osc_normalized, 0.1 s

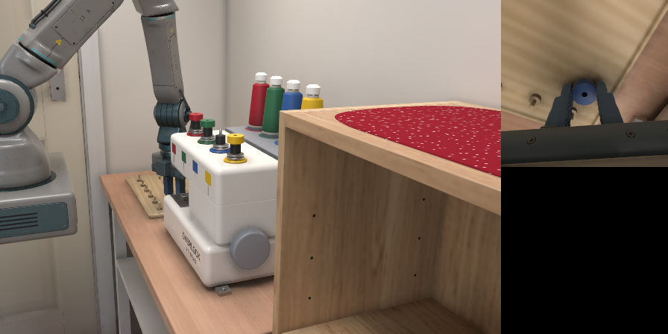R 415 65 725, 0 0 -100, 49 -87 0, 27. Camera 114 -1116 1160, 38 88 -27, 92 -39 2

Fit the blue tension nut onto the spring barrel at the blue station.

[0.000, 0.001, 0.071, 0.000, 0.000, 0.000, 0.98]
